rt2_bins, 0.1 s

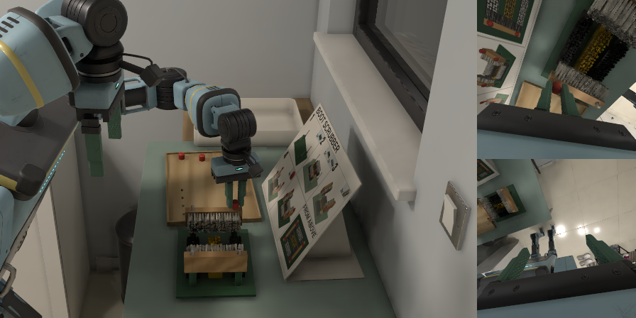R 352 -251 496, 0 0 -100, 0 -100 0, 110. L 539 186 121, 0 0 -100, -93 -36 0, 18. Base. Camera 580 -1086 960, -2 87 -49, 100 4 3

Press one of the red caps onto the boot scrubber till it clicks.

0 128 128 128 128 128 128 0 128 128 128 128 128 128 235 128 128 128
